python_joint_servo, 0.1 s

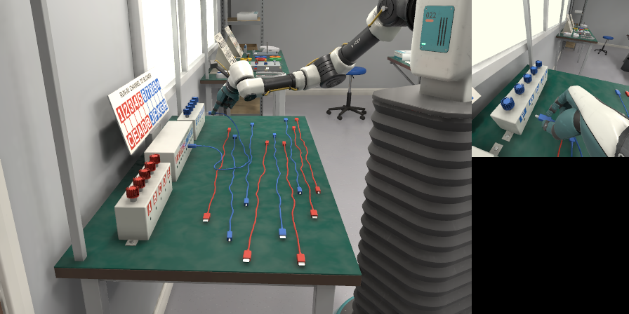R joints 1 51 82 4 -81 133, 382 -688 113, 44 -28 -86, -53 -85 0, 1, tips 16 36 125, 16 58 125, 6 45 63, -10 43 56, -22 42 51. Torso joints 387. Base. Camera 999 750 507, -41 -84 -35, -90 44 -1
arm.servo_j([0.026, 0.887, 1.438, 0.062, -1.417, 2.315])
arm.gripper.move(0.001)
arm.move_thumb(0.016, 0.036, 0.125)
arm.move_index(0.016, 0.058, 0.125)
arm.move_middle(0.006, 0.045, 0.063)
arm.move_ring(-0.010, 0.043, 0.056)
arm.move_little(-0.022, 0.042, 0.051)
torso.move(0.387)
base.move(0.000, 0.000, 0.000)

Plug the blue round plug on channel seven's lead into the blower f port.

arm.servo_j([0.027, 0.886, 1.437, 0.061, -1.417, 2.314])
arm.gripper.move(0.000)
arm.move_thumb(0.017, 0.047, 0.121)
arm.move_index(0.017, 0.047, 0.121)
arm.move_little(-0.021, 0.041, 0.051)
base.move(-0.004, -0.006, 0.000)
